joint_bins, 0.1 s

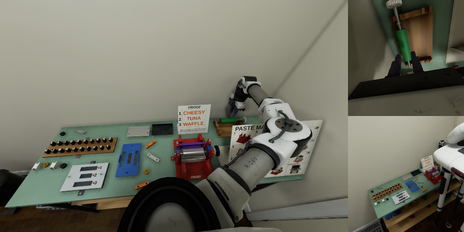R joints 68 97 -104 59 -76 82 79, 748 -423 115, 0 0 -100, -100 0 0, 27. Torso joints 666. Base. Camera 250 -6 657, 68 -5 -73, -8 -100 0

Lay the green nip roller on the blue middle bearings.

127 127 127 127 128 127 127 62 128 128 128 128
